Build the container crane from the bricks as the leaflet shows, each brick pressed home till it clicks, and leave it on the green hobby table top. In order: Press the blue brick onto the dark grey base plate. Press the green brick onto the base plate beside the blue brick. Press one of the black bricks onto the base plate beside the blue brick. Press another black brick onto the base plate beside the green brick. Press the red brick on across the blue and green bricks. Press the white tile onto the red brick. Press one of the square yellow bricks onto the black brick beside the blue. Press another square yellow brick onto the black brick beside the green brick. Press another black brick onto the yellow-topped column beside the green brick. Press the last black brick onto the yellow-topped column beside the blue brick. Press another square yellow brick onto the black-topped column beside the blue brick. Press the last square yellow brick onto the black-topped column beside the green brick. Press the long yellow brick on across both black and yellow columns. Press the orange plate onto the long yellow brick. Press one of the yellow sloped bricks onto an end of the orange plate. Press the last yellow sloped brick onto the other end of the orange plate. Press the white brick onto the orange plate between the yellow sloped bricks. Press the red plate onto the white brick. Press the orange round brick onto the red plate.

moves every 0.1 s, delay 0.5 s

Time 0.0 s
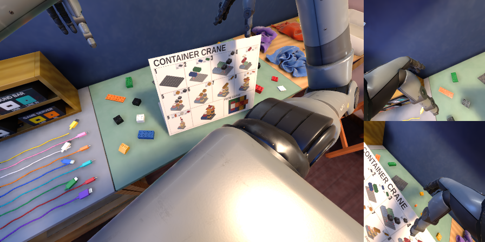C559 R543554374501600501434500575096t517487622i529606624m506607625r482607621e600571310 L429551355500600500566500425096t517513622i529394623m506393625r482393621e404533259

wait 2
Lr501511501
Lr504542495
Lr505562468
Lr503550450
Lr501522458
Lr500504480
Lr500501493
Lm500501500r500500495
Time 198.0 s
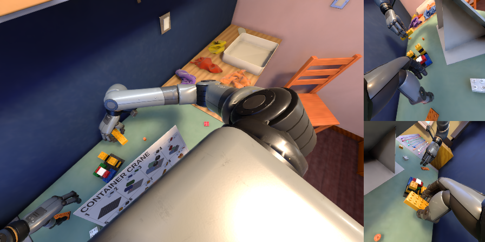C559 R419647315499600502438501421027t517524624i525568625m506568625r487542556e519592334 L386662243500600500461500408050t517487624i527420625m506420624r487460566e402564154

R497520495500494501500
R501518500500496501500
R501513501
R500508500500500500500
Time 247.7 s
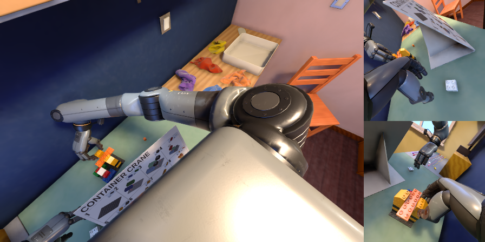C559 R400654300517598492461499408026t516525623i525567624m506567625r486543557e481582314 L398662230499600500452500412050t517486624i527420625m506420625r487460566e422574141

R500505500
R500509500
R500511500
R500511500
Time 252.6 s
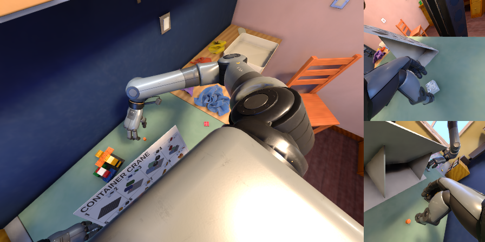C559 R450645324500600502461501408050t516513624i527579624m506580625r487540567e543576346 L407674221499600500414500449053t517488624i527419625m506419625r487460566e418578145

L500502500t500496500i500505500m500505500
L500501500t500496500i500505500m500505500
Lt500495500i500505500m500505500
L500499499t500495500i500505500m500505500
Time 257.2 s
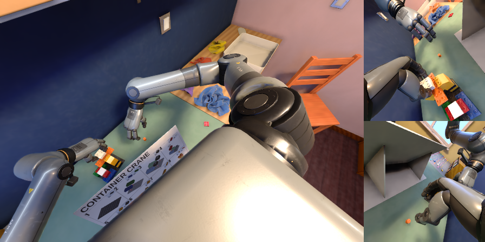C559 R450645324500600502461501408050t516513624i527579624m506580625r487540567e543576346 L407648296488599506454500411027t517476624i525433625m506433625r487458557e406602184

L502506499t502471490i499515495r500499500
L501505499m500514495r500499499
L502503499
L503501498t504471491
L502501499499500497500
L499502500497500493500
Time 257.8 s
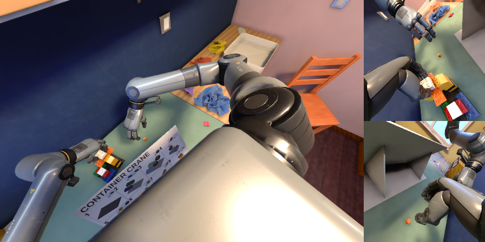C559 R450645324500600502461501408050t516513624i527579624m506580625r487540567e543576346 L408649296489599506455501411026t516475624i525433624m506433624r487458557e407602184

L497502501495500490500
L497503502495500490500
L498505501
L500505500499500498500
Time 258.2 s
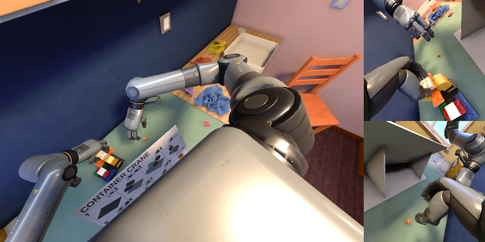C559 R450645324500600502461501408050t516513624i527579624m506580625r487540567e543576345 L409650295489599506455501411026t516475624i525433624m506433625r486457556e407602184

hold
hold
hold
L500505500
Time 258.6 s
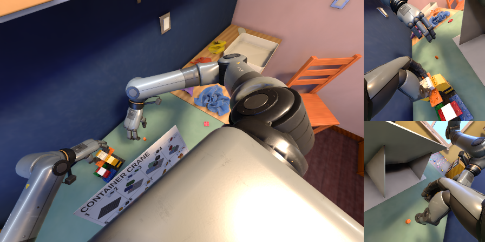C559 R450645324500600502461501408050t516513624i527579624m506580625r487540567e543576345 L408652296502600500455501411026t516475624i525433624m506433625r486457556e405602187

L500509500
L500511499
L500512499
L500513500
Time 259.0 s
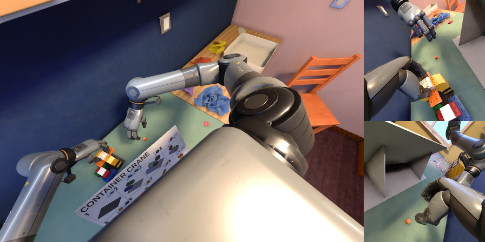C559 R450645324500600502461501408050t516513624i527579624m506580625r487540567e543576346 L408652296503600499455501411026t516475624i525433624m506433625r486457556e405602187

hold
L499508499
L499505499
L499502499
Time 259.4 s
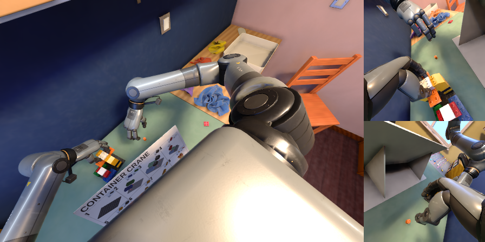C559 R450645324499600502461502408050t516513624i527579624m506580625r487540567e542576346 L408654296502600500455501411026t516475624i525434624m506433624r486457556e405602188

L500499499
hold
hold
L500499500
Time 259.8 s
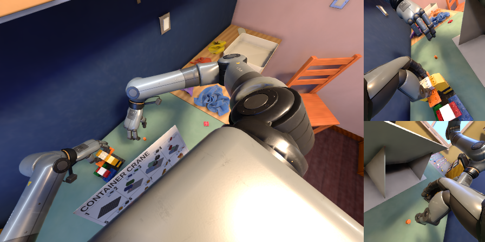C559 R450645324499600502461501408050t516513624i527579624m506580625r487540567e542576346 L408654296503600500455501411026t516476624i525434624m506434624r486457556e405602188

hold
hold
hold
hold
L500499501
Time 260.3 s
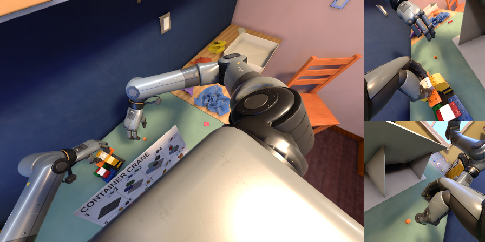C559 R450645324500600502461501408050t516513624i527579624m506580625r487540567e543576346 L408653296503600499455501411026t516476624i525434624m506433625r486457556e405602187

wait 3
Rt500499500i500502501m500499500
Rt500494501i501508502m500489495
Rt500485501i501516501m500474481
Rt500478499i502520499m500469463
Rt501481497i502515498m500478460
Ri501509498m500491472
hold
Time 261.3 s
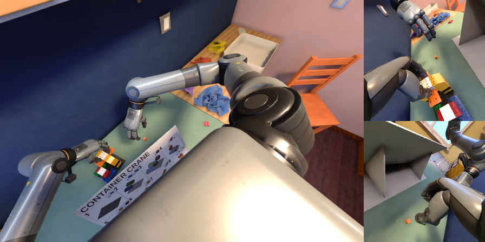C559 R450645324500600502461501408052t516511624i527583626m506576623r487540567e543576345 L408653296503600499455501411026t516476624i525434624m506433625r486457556e405602188

Rm500499496
hold
hold
hold
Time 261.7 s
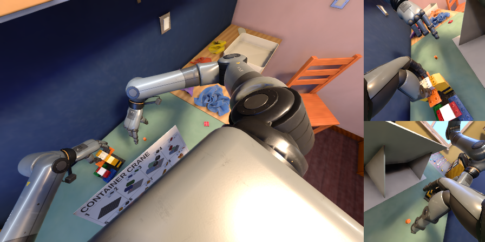C559 R450645324500600502461501408069t517489622i529604624m506545579r487540567e543576345 L408653296503600499455501411026t516476624i525434624m506433625r486457556e405602188

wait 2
R500499500t500512502i500494501 L501499500t501485496i499507498m500508497
R500498500t500517500i499489501 L501498500t499500500i500501500m500501500
Rt500516496i499490500 L500498500t500501500i500499500m500499500
Rt500513490i499493499 L500497500t500501500i500498500m500498500
Rt500512486i500492493 L500494500t500501500i500497500m500498500
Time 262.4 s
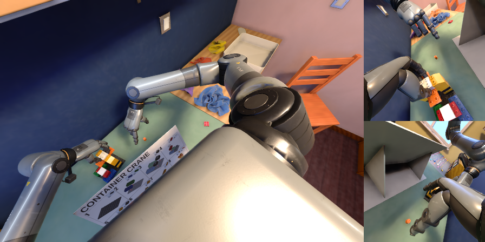C559 R450645324500600502461501408070t517487622i529604624m506544575r487540567e543576345 L408653296503600499455501411026t516476624i525434624m506433625r486457556e405602188

Rt500509489i499489487 L500490500t500502500i500497500m500497500
Rt500503494i500489485 L500486500t501507499i501492500m500492500r500501504
Rt500500499i500496496 L500482500t501508499i501490500m500489499r500503506
Rt500508498i500495500m500500498r500500498 L499478498t501506500m500492500r500502507
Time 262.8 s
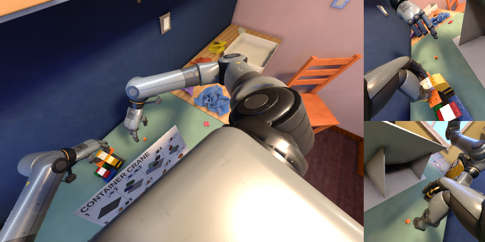C559 R450645324500600502461501408044t517507619i528591625m506544575r487540567e543576346 L409652296503600499455501411030t516478624i525432624m506432625r486457556e405602188

Rt500501499i500498497m500500499r500500501 L497474495m500496500r500501505
Rt500504499i500496497m500500499r500500499 L491472486r500500504e496491487
Rt500497501i501503498m500500501r500500501 L485473475
Ri500501499 L481475467
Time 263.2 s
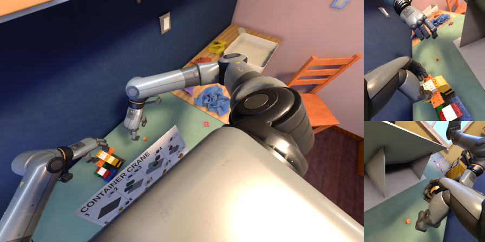C559 R450645324500600502461501408029t517515608i527578612m506544575r487540567e543576346 L409647296503600499455501411044t516484623i526424624m506424625r487459560e403600187

L478476464r500500501
Rt500499500 L477476462500500500500
L478476463
L479478464
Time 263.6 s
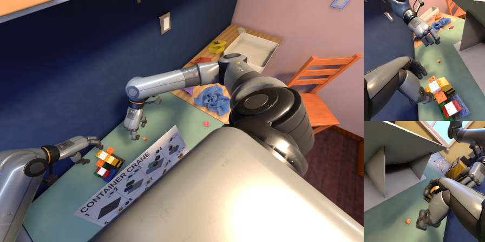C559 R450645324500600502461501408024t517519607i527575610m506544574r487540566e543576345 L405635290503600500455501410051t517487624i527420624m506420625r487460566e401596182

L479481465
L481489470
L485498476
L491508486
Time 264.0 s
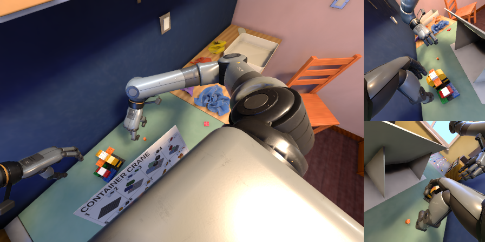C559 R450645324500600502461501408026t517517608i527576609m506544575r487540567e543576346 L395625274502600500455501410051t517487624i527420624m506420625r487460567e402587168

L497514495
L500511500
hold
hold
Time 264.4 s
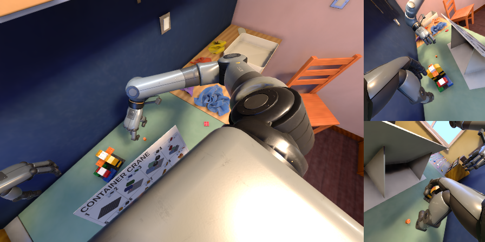C559 R450645324500600502461501408026t517517608i527576609m506544575r487540567e543576346 L388619262503600500455501411051t517487624i527420624m506420625r487460567e405581159

hold
hold
hold
L500500500
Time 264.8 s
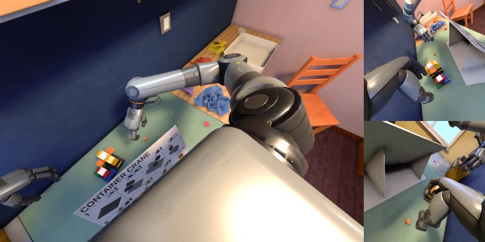C559 R450645324500600502461501408026t517517608i527576609m506544575r487540567e543576345 L387624260503600500455501411051t517487624i527420624m506420625r487460567e406582158

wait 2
Re501505498
Re504518492
Re505529486
R500500500e504533482
Re502532480
R500500500e500532479
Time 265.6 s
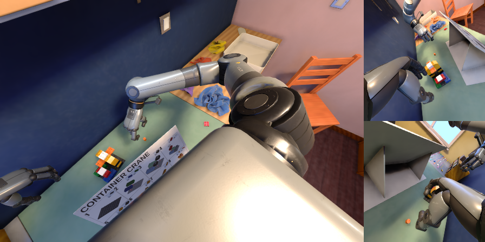C559 R450645324500600502461501408026t517517608i527576609m506544575r487540567e543577345 L387623260503600500455501411051t517487624i527420624m506420625r487460567e406582158

Re499529479
R500500500
hold
L500500500
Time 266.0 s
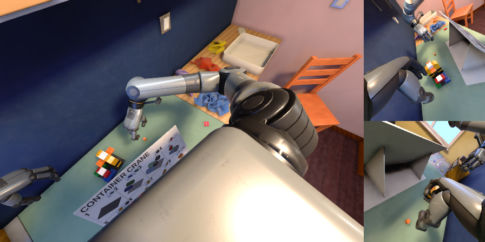C559 R450645324500600502461501408026t517517608i527576609m506544575r487540567e544590338 L387623260503600500455501411051t517487624i527420624m506420625r487460567e406582158

hold
hold
R510501503500505500500
R520503507500510500500
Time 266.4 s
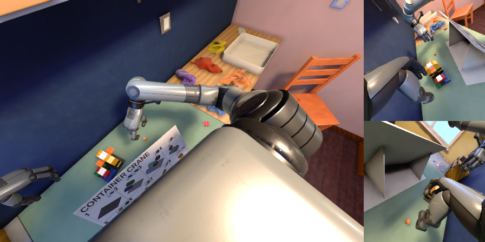C559 R450645324500600502461501408026t517517608i527576609m506544575r487540567e544597333 L387623260503600500455501411051t517487624i527420624m506420625r487460567e406582158

R531507511500515500500e540501489
R539509515500518500500
R546511517500519500500
R549512519500519500500
R550513519500519500500
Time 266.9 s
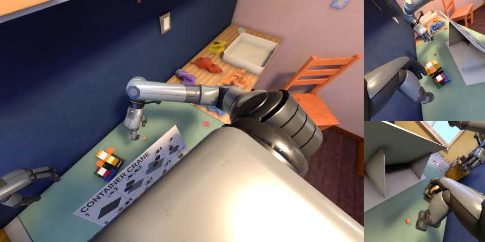C559 R453645325500600502456502410026t517517608i527576609m506544575r487540567e550597332 L387624260503600500455501411051t517487624i527420624m506420625r487460567e407582158

R550513519500519500500
R551514519500520500500
R550514519500520500500
R550515519501519500500
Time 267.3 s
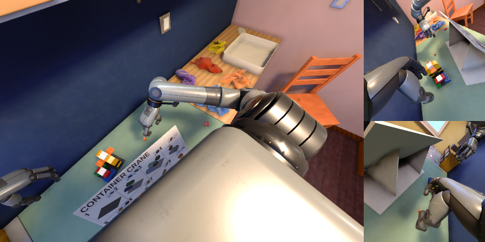C559 R470649331500600502434501425026t517517608i527576609m506544575r487540567e571594325 L387623260503600500455501411051t517487624i527420624m506420625r487460567e406582158

R550516520501519500500
R550516520500519500500
R550517519500519499500
R550518519500520499500
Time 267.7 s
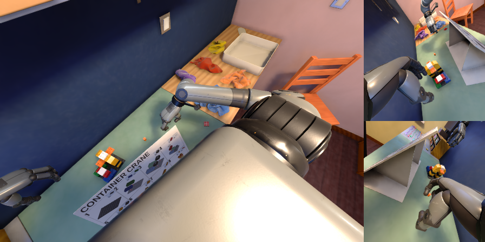C559 R492655339499600501415500447026t517517608i527576609m506544575r487540567e590585314 L387624260503600500455501411051t517487624i527420624m506420625r487460567e406582158

R549518519500520500500
R545517517500519500500
R538517515501518500500
R526518510501516500500
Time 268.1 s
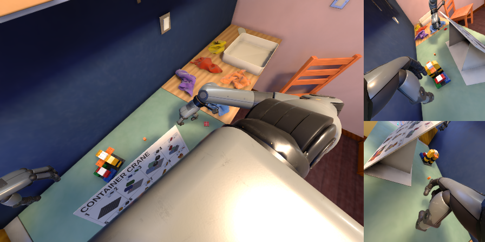C559 R513662348499600502404499473026t517517608i527576609m506544575r487540567e601579302 L387624260503600500455501411051t517487624i527420624m506420625r487460567e406582158

R515519506500513499500
R507517502500507499500
R501513501
R500509500
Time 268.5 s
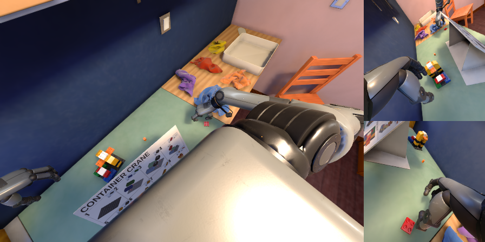C559 R533669355499600501400499502026t517517608i527576609m506544575r487540567e604579292 L387623260503600500455501411051t517487624i527420624m506420625r487460567e406582158

R500504500
R500502500
hold
hold
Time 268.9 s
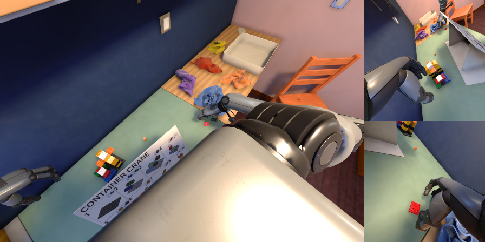C559 R540677358500600502402499518026t517517608i527576609m506544575r487540567e603583290 L387623260503600500455501411051t517487624i527420624m506420625r487460567e406582158

hold
hold
R500508499
R501516498
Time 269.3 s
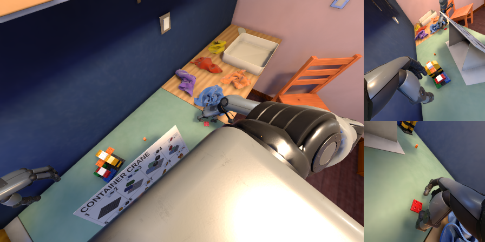C559 R539679358500600502402499517026t517517608i527576609m506544575r487540567e603584290 L387623260503600500455501411051t517487624i527420624m506420625r487460567e406582158

R500517498
R500513500
R500509500
R500505500
hold
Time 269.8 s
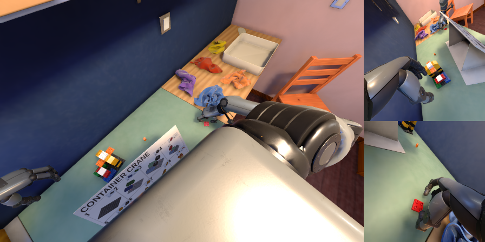C559 R539682357500600502402499517026t517517608i527576609m506544575r487540567e602586290 L387623260503600500455501411051t517487624i527420624m506420625r487460567e406582158

hold
hold
Rt500503500i500497500
Rt500505500i500495500
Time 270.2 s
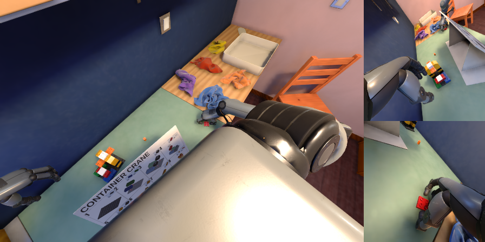C559 R539686357499600502401499517026t518517607i527576609m506544575r487540567e600588291 L387624260503600500455501411051t517487624i527420624m506420625r487460567e406582158

hold
Ri500495500
Rt500502500i500495500
Rt500502500i500495500
Rt500503500i500495500
Rt500502500i500500501
